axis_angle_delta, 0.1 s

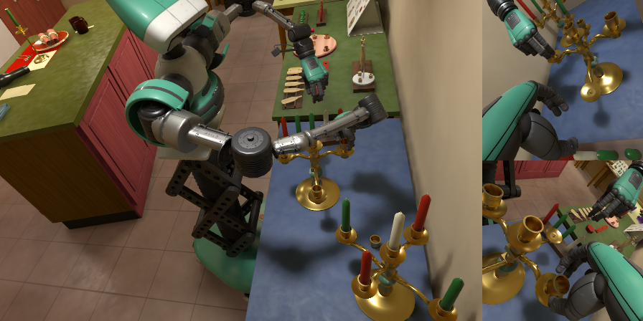R 509 -63 253, -1 1 -100, -51 86 1, 36, tips 15 21 125, 24 72 126, 6 72 125, -10 40 66, -21 39 59. L 399 166 274, 0 1 -100, -50 87 1, 42, tips 16 -18 124, 23 -75 125, 6 -75 125, -10 -40 66, -21 -39 60. Base. Camera 503 -862 1022, -29 65 -70, 96 20 -22

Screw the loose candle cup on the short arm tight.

right position: 0.0 0.0 -0.1; rotation: -0.02 -0.01 1.00 25.0; gripper: 3.7; thumb: 0.1 -0.1 0.0; ring: 0.0 0.0 0.0; little: 0.0 0.0 0.0
left position: -0.1 0.0 0.0; rotation: 0.07 -0.42 -0.90 0.1; thumb: 0.0 0.0 0.0; index: 0.0 0.0 0.0; ring: 0.0 0.0 0.0; little: 0.0 0.0 0.0
base: 0.0 0.0 0.0
